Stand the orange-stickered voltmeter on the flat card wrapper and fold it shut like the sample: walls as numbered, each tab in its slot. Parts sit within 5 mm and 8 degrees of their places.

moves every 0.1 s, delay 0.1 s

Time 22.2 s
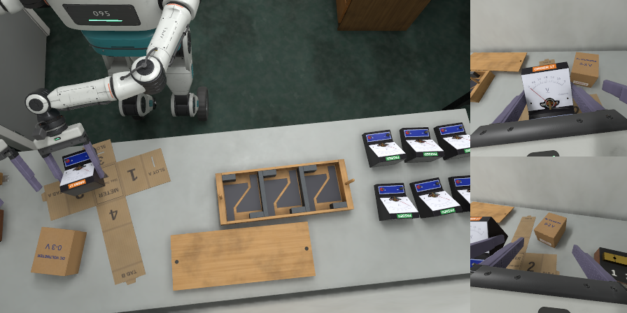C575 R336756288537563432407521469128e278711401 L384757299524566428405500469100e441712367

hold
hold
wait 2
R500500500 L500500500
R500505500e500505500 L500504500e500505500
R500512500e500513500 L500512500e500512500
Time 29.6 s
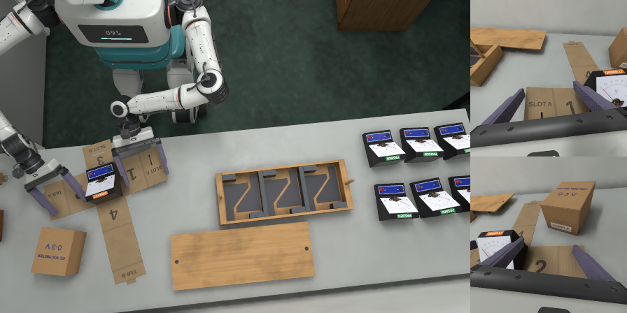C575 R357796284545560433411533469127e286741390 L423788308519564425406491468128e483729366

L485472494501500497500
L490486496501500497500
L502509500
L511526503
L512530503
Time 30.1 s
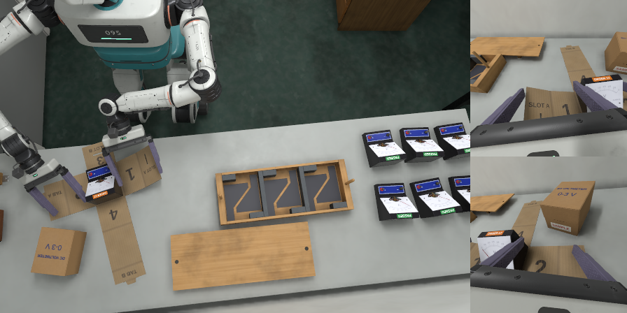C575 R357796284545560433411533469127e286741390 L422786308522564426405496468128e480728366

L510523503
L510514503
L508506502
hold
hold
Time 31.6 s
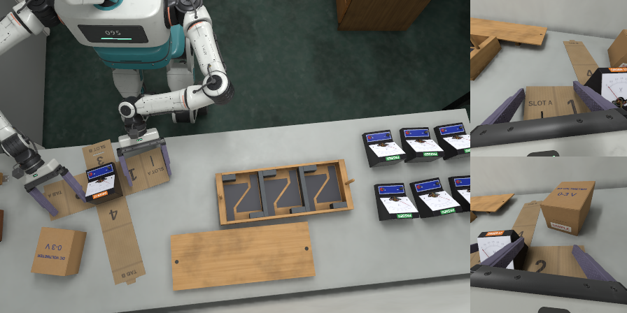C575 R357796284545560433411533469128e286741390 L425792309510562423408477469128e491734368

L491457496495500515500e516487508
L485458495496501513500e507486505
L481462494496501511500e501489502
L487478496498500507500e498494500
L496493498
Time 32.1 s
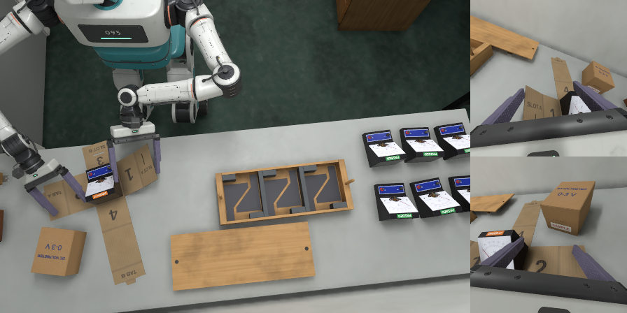C575 R357796284545560433411533469128e286741390 L419772307497558418415455471128e495728371

hold
hold
L500501499
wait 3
L499501499
hold
hold
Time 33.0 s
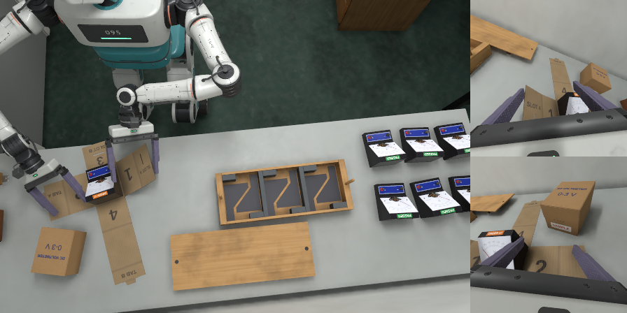C575 R357796284545560433411533469127e286741390 L419772306497558418415455471128e495728371

L500501499
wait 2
L499491498499500502460
L496481496498500504460
L484478493497501507460
L471481489497501510460
L464486488497500511460e480501492
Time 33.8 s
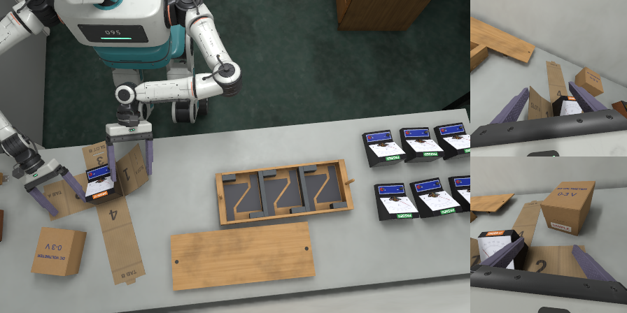C575 R357796284545560433411533469127e286741390 L414765304492554416419447473084e493727370

L463490488496500512460e478503492
L464496488495500513479e480510492
L467501489495501513500e482514493
L471506491496504511500
L477509493498508509500
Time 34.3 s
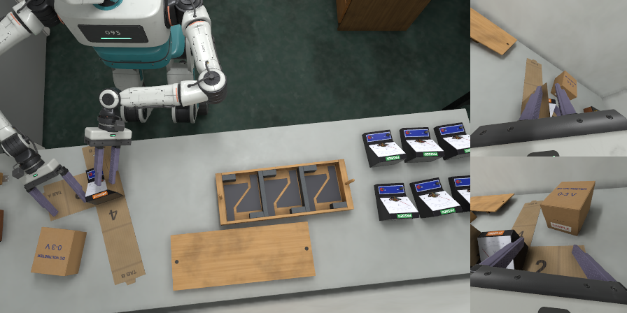C575 R357796284545560433411533469127e286741390 L395762298480544413434428479034e483733366

L489515496499510505500
L500520499500509500500
L505518499501507495500
L507513497501506492500
L509514494502505491500e504491502
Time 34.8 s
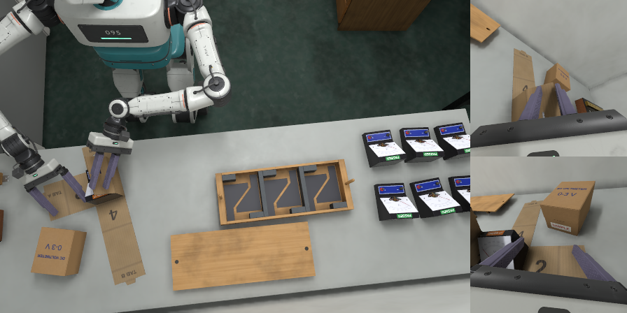C575 R357796284545560433411533469128e286741390 L391768297466543417432427490035e488737367

L508510494502504491500
L506506498501504490500
L506506500501504490500
L506506501501503491500
L506507501501503492500
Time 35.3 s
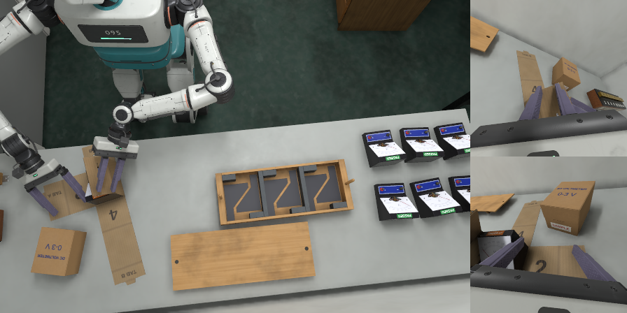C575 R357796284545560433411533469127e286741390 L396773295468551420420441494034e489732368

L506510501501502495500
L506513501
L504515501500500503500
R499506501 L502513500500500507500
R499498501 L501512500500500508500
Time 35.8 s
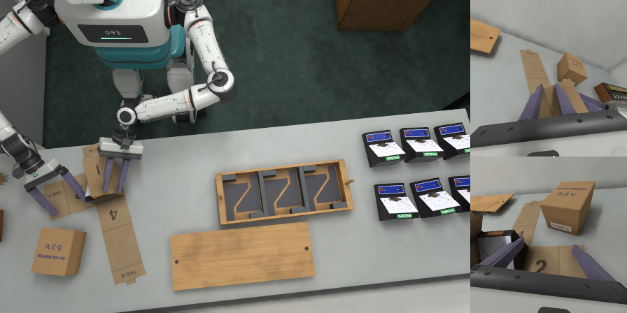C575 R357796284545560433411533469127e286741390 L398778296467552421418442496035e493736369

R497491501502500500500 L501512500500499507500e506511502
R489490502499500505500 L501512500
R482494504496500512500 L501511501
R480505504495500515500 L501509500
R483512503495500514500
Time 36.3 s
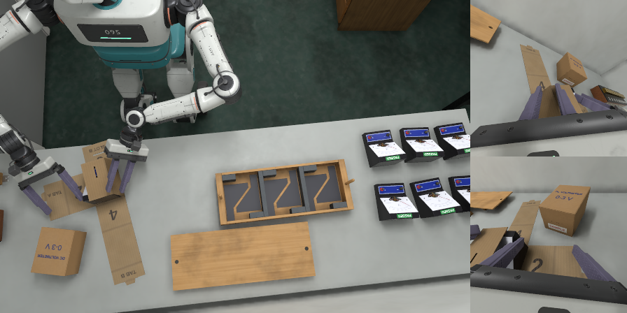C575 R351793285537563432407521469128e284738393 L399783296463548420424435496035e495740370

R489514503497501512500e501499499
R494511501498501509500e501499499
Re501499499 L501507501502500499500
R500502500500500501500
hold
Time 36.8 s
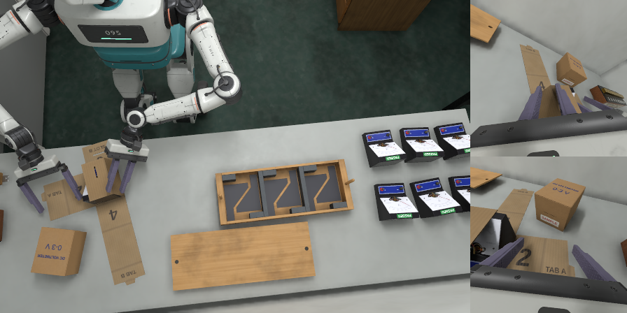C575 R347798286526564428405504469128e284737393 L399783296463548420424435496036e495741370

hold
hold
R506500512502500494500 L502504501
R511500522503500490500 L503501501
R511500517502500493500 L505501502
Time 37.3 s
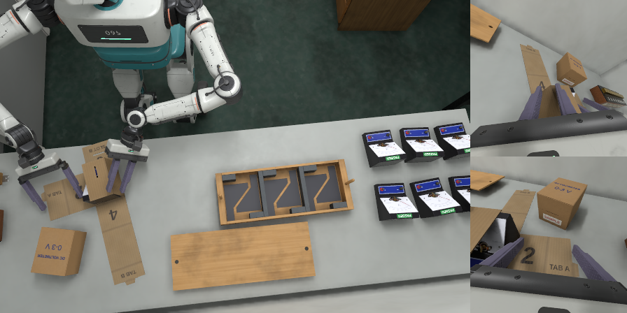C575 R349798291531564430406512469128e282738396 L399782296463548421424435496035e496740370

R511500506 L506501502
R508500500
R506501498
R504501497
R504500497
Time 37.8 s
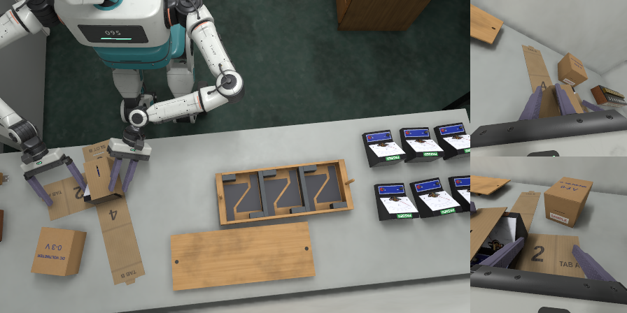C575 R353798292532564430406514469128e283739395 L401782297463549421424436496035e497740371

hold
R500500499 L500503500
R495501497 L500505500
R489501493 L500506500
R484501488498500505500 L500507500
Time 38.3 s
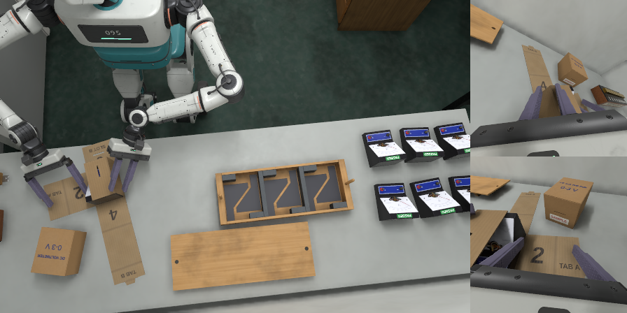C575 R353798291532564430406514469128e283739394 L401782297463549421424435496035e497740371

R483501485497500510500
R489502489498500508500 L501507500
hold
hold
hold
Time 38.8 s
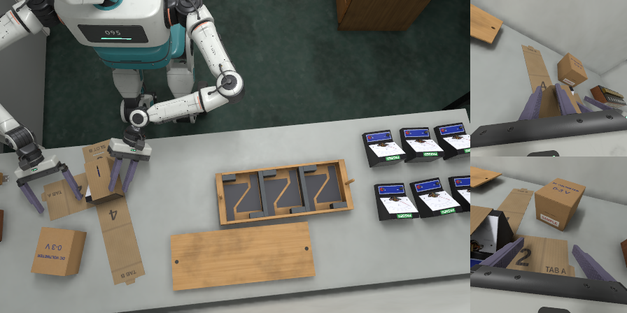C575 R347799286526564428405503469128e284738393 L401782297463548420424435496035e498741371

hold
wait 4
R501506500
R502510500e501501499
R502510500
R502507500
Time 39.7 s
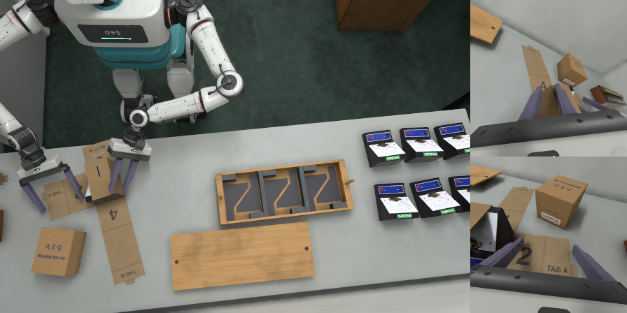C575 R348802287526564428405503469128e285739392 L401782297463548420424435496035e498741371

R503504500
R504502501501500499500
R505496501501499496500
R503489501502499494500
R504480501502500495500
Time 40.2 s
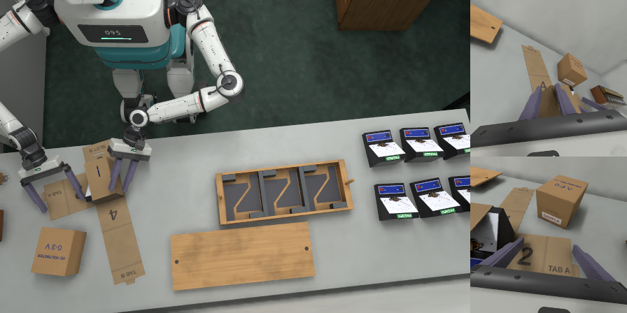C575 R348800287528564429405507469128e284739393 L401782297463548420424435496035e498741371

R506474501501500497500
R509472502
R512471503500499501500e503485498
R514473504499499502500e504485497
R515478504499499503500e504488497
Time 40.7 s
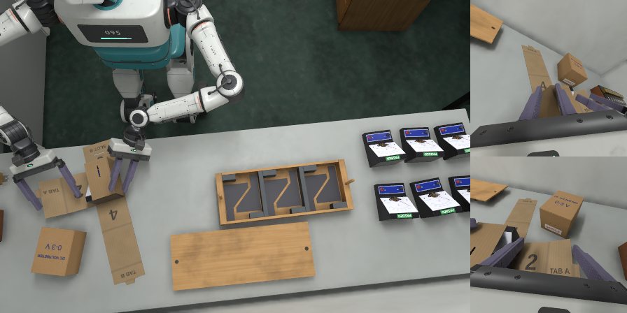C575 R351786288528564429405508470128e284734393 L401782297463548420424435496035e498741371

R505498501
R495519497
R490529496
R491527497
R491518497
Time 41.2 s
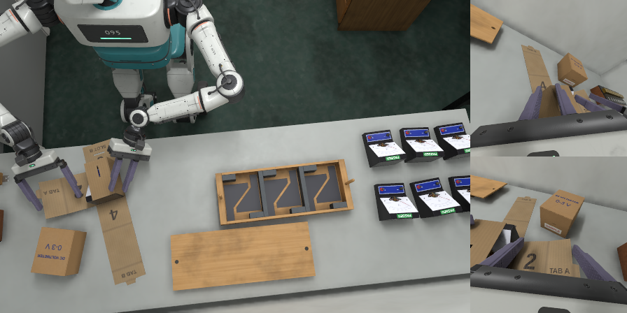C575 R350792287527564428405505469128e284735393 L401782297463548420424435496035e498741371

R491509497
R493504498
R497502499
hold
hold
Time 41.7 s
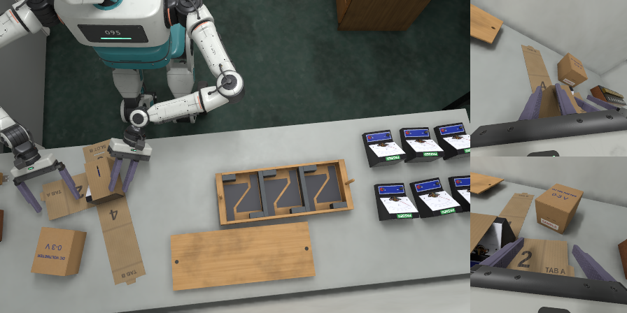C575 R347794287527564428405506469128e284736393 L401782297463548420424435496035e498741371

hold
R491501503500500499460
R482501506501500497460
R478501507501500496460e489499515
R478502506501500497500e489498516
R479504507501500497460e490501515
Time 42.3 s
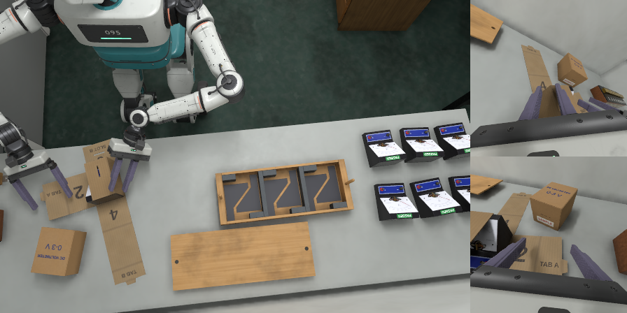C575 R341794289530564429405509469107e280736398 L401782297463548420424435496035e498741371

R479505507501500497460
R481509506501500497464
R484513506502500497500
R490514504502500497500
R496511502
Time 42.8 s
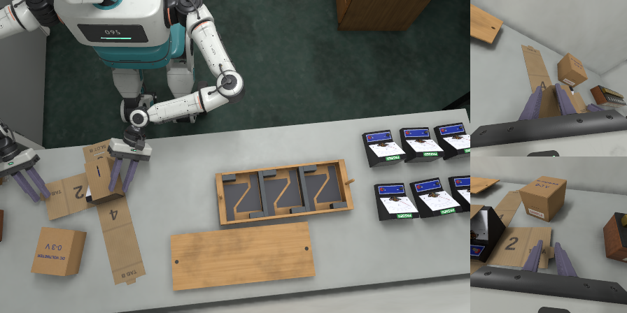C575 R329799293534564431406516469032e275739406 L401782297463548420424435496035e498741371

R502507502
R507504502500500501500
R506503501498500507500
R505502501496500514500
R506501501495499517500
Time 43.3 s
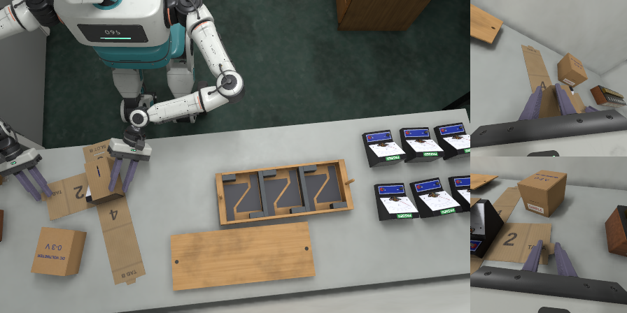C575 R330802294529564429405509469032e276739405 L401782297463548420424435496035e498741371

R508499501495499516500e504498493
R509498501496499511500e504499493
R510498502498499505500e504499494
R510500502501499498500
R508502502502500493500
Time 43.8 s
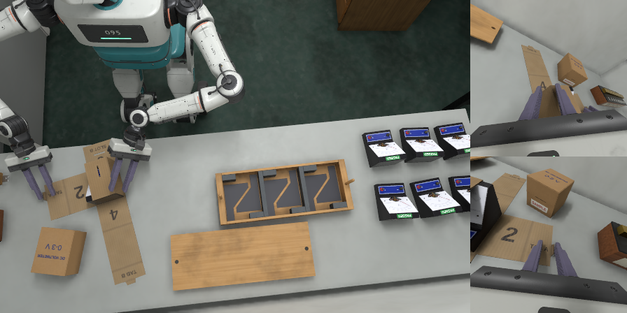C575 R334800295516564425406487469032e277738402 L401782297463548420424435496036e498741371

R506503501503500489500
R505505500504499488500
hold
R499502500501500498500
R497499500
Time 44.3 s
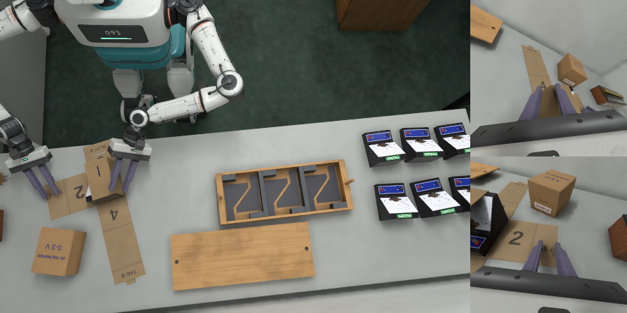C575 R336801295526564428405503468032e276738404 L401782297463548420424435496035e498741371

R495496498500500501500
R493496497500500500500
R492498497501500497500
R493502498503500491500
R497505498505500487500
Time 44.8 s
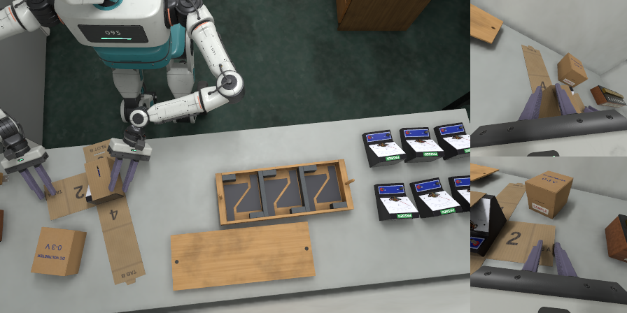C575 R333800295529564429405507468032e276738405 L401782297463548420424435496035e498741371

R501504500505500485500
R504499501505500486500
R504486501504500489500
R504476501502500492500
R508470502501500496500
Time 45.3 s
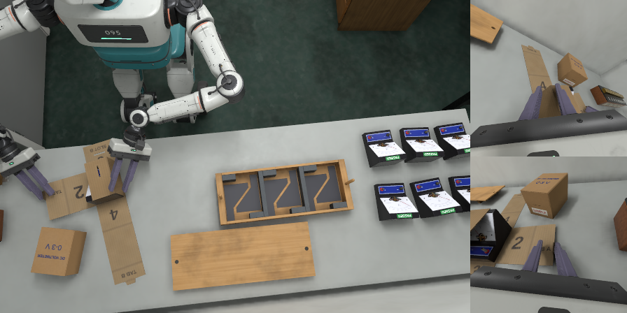C575 R333797295544561434410532470032e274739407 L401782297463548420424435496035e498741371

R512469503e500487501
R517469504e501484500
R519472505
R513484503
R505495501
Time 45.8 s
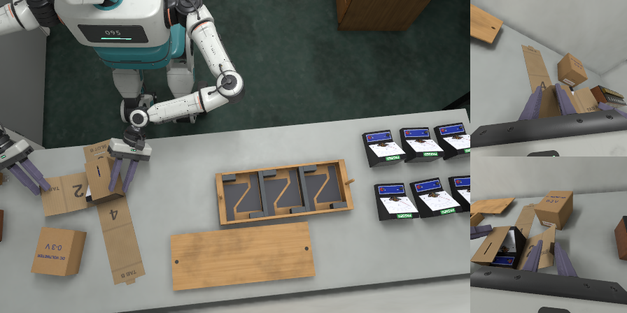C575 R340780297545560434411534470032e275733407 L401782297463548420424435496035e498741371

hold
hold
hold
R514485504 L500504500
R529471510 L501501501
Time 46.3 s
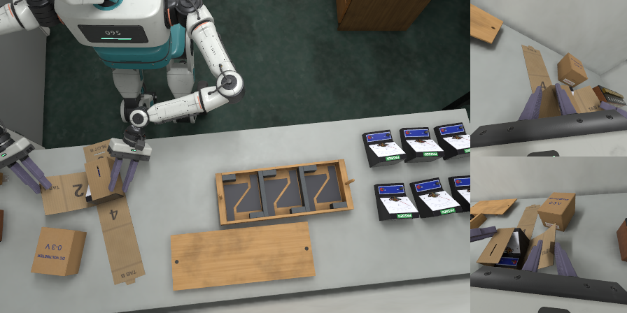C575 R343777298545560434411534470032e275732407 L401782297463548420424435496035e498741371

R536470513500499501500 L506500502e504494502
R536476512500497501500 L509500503e508493504
R537482512499495502500 L506501502
R538488513499493502500 L502502501
R538493512499493502500 L500505500
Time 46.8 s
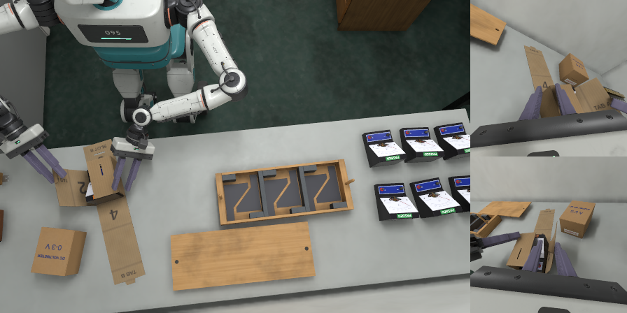C575 R363765305548561437412531464032e279725402 L404782298463549421424436496035e500739372

R537498512499493502500e511491487 L500507500
R533503511499493503500e510493488 L500506500
R528508510499493503500e510496488 L500506500
R523512508498493504500e509499489
R518515507497493505500e508499491
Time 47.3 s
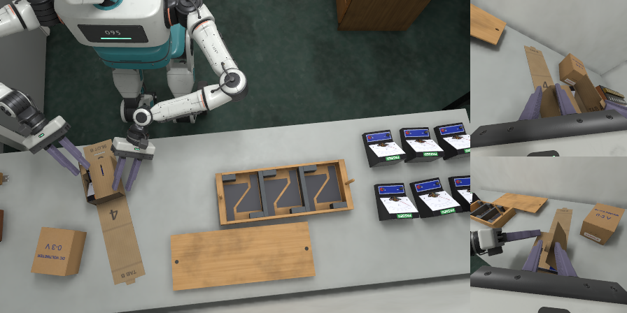C575 R380767311551562441416524452032e285722395 L404782298463548420424435496035e500740372

R514517505496495507500
R511516503495497508500
R507513502497499505500 L500504500
R503509501499500502500 L500501500
R501505500
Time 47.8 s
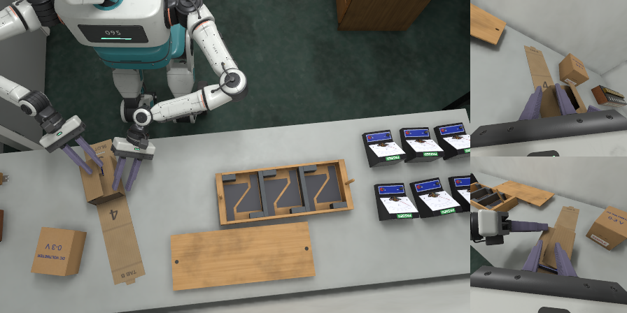C575 R385774313548564440416512446032e288722391 L404782298463549421424435496035e500740372

hold
hold
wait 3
R499500499
hold
hold
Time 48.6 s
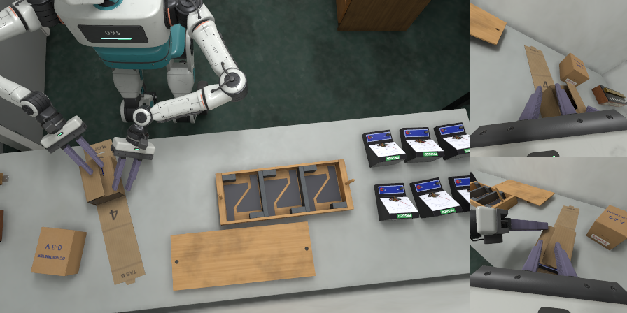C575 R385774313548564440416512446032e288722391 L404782298463549421424436495035e500739372

hold
R503502501
R505503501 L500501500
R504504501
hold
R501503500
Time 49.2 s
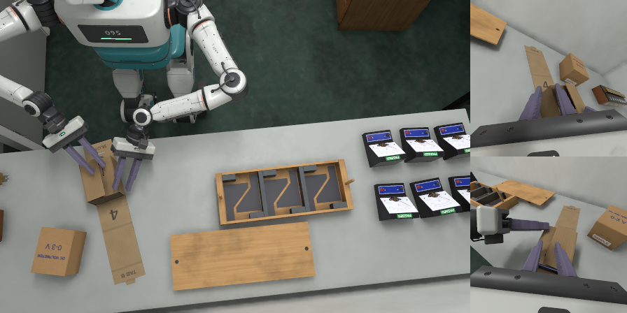C575 R387775314548564440416512446032e289722390 L404782298463549421424436495035e500739372

R501503500
R500502500
hold
hold
hold
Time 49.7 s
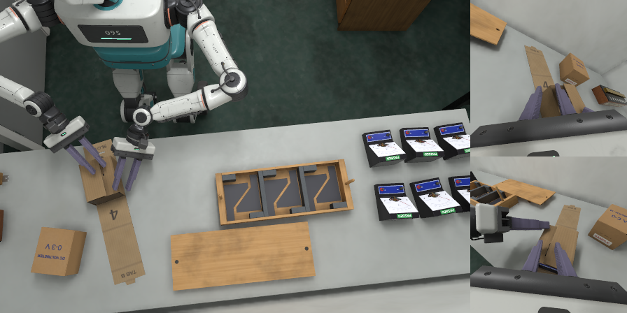C575 R387776314548564440416512446032e289722390 L404782298464549421424436495035e500739372

R500502499 L498501500
R499503499 L497501499
R499503500 L495501499
R498502500 L496501499
R499502499 L496502499
R499503499
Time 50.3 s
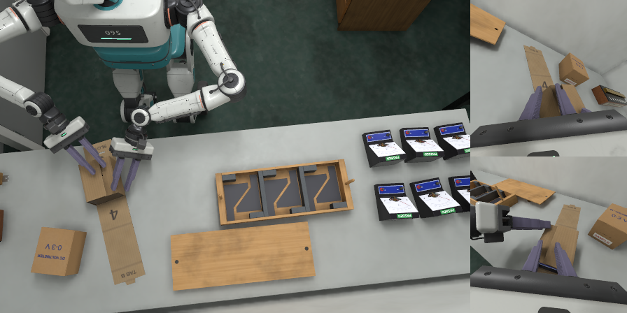C575 R386777314548564440416512446032e289723390 L403782297464549421423436495034e499740371

R500506500 L497502499
R500508500
R500508500
R499506500
R499500500 L498499500
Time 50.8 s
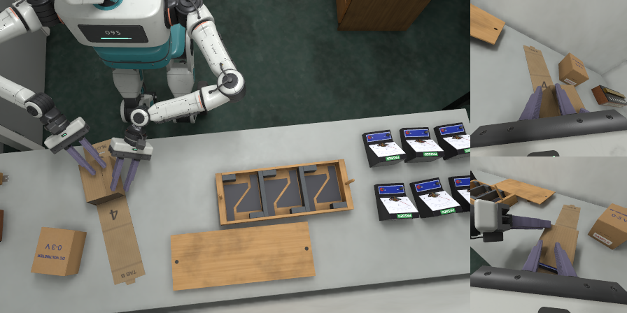C575 R386778313548563439416512446032e289724390 L402782297464549421424436495034e498740371

R499494500 L499497500
R500487500 L501495501
R501483500e500489503 L504494501
R500489500
R500497500 L501499500
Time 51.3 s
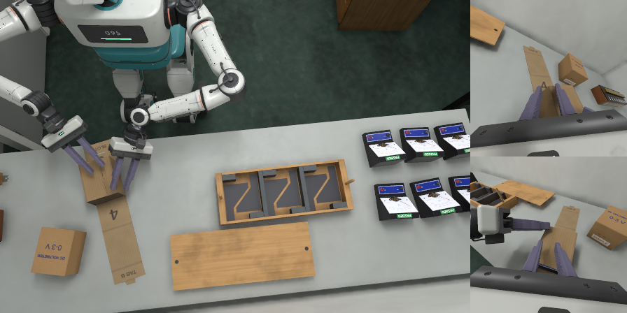C575 R386772313548564440416512446032e289721391 L403780298464549421423436495034e499739372

hold
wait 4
L500499500
hold
hold
hold
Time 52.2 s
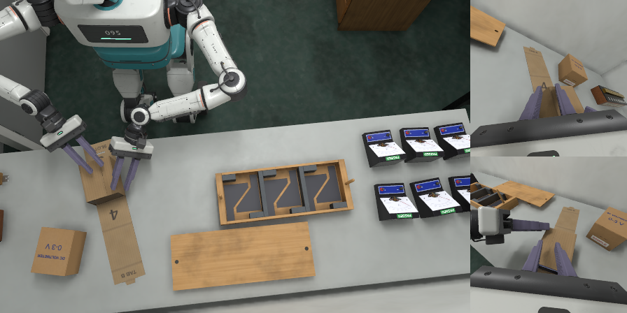C575 R386772313548564440416512446032e289721391 L403780298464549421423436495034e499738372

R495490506499489500518 L506488506497507496540
R490479512498479501500 L512476511495513491540e524476515
R487476520497476501500 L519473508495516488540
R489483529496474500500 L525477501495517488540
R492492535496473500500 L530481495494518488540
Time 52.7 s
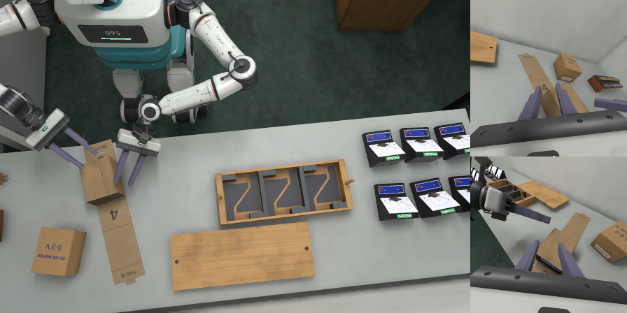C575 R381764322566562457440509421050e280725401 L411770301454550427416450518059e511728380

R495498540497473501500 L533485491494518488540e522476525
R498502538497475501500 L531489490494516489533e513473521
R501506533497477501500 L527491489495514490500
R503507530498479501500 L525493488496512491500
R505508530498479500500 L526495488495513491500
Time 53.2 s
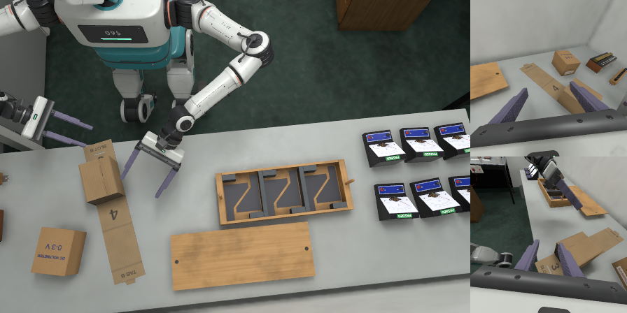C575 R380765342578561486481503402050e276732405 L428763295444553436417470547111e518718390

R507510531498479500500 L526496488495514490500e509522501
R509512532497478501500 L528497487495515489500e506524498
R511514534497475501500 L531498485494517488500e501520495
R514515535497473501500 L533497483493518488500
R516515533497473501500 L533498482493518487500
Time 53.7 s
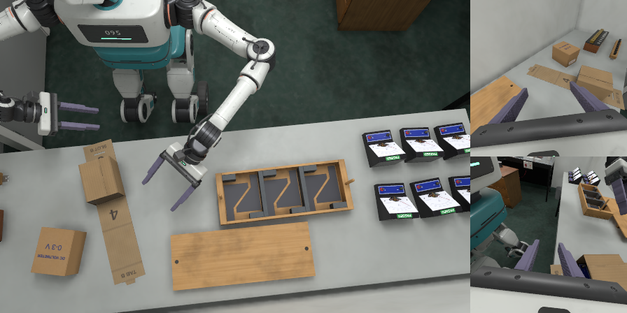C575 R386771360576562518526497403050e280736399 L445761287438559448431492572111e520729389

R515515528497476501500e517503477 L530498484494516488500
R513511521498481501500e515501481 L523499487495512491500
R508507514498488500500e512499487 L515500492496507494500
R503504506499495500500e506501494 L507501496498503497500
hold
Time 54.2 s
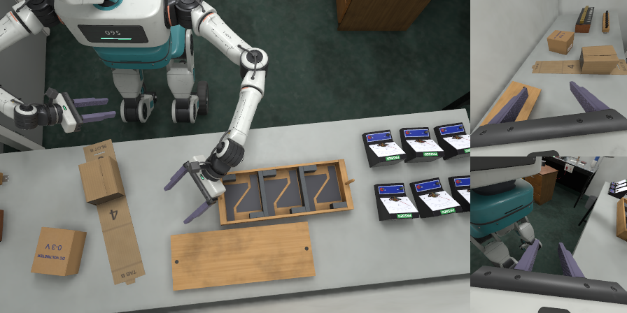C575 R391777370567564538554494416050e286737390 L455761281437564456447506585111e515730383

hold
hold
hold
R500500500
B503500497
B514500486
